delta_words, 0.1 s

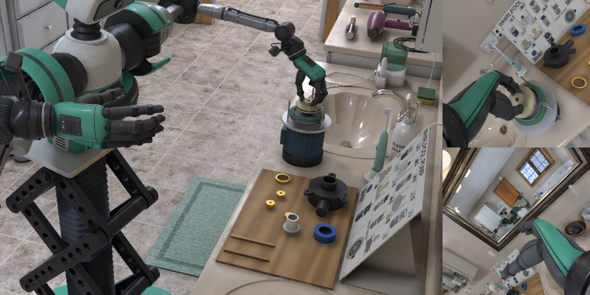R -128 492 964, 74 4 67, 67 -6 -74, 96, tips 15 -12 123, 21 106 124, 4 106 125, -13 107 122, -28 104 102. L 301 868 1758, 1 100 0, -85 1 53, 25, tips 13 -27 124, 24 -66 125, 6 -68 125, -10 -43 56, -22 -41 51. Base. Camera 1077, 2 51 86, 100 -4 0

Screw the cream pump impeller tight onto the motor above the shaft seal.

R near 1 L near 1 cw 24 close 15t503475491i498513496m499513495r500500500l500500500 B500500500
